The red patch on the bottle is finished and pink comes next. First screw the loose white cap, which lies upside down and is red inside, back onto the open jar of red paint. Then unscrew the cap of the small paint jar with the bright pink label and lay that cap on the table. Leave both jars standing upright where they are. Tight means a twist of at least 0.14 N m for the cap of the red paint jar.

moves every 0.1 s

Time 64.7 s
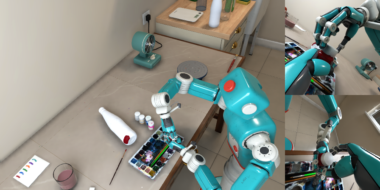C545 R516717403513599503526499404038t509507582i516554583m504555582r493527543l486525539e535696461 L518725411500492600600507500000t517461572i513442582m503473563r491437580l482437571e560726330

R502503500497473500500
R502501500499488500500
hold
R502500501500500501500
hold
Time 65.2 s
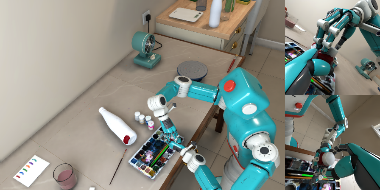C545 R516718403512599503543497410038t509507582i516554583m504555582r493527543l486525539e533697457 L518725411500492600600507500000t517461572i513442582m503473563r491437580l482437571e560726330

R501500500500500500500
hold
hold
R502499500
R502499500501500501500
R502499500501500502500
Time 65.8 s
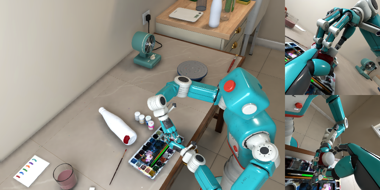C545 R516718403512599503543498410038t509507582i516554583m504555582r493527543l486525539e533697457 L518725411500492600600507500000t517461572i513442582m503473563r491437580l482437571e560726330

R503499499
hold
hold
hold
Rt504512500i498490500m498490500
Rt505524499i498487501m498486501
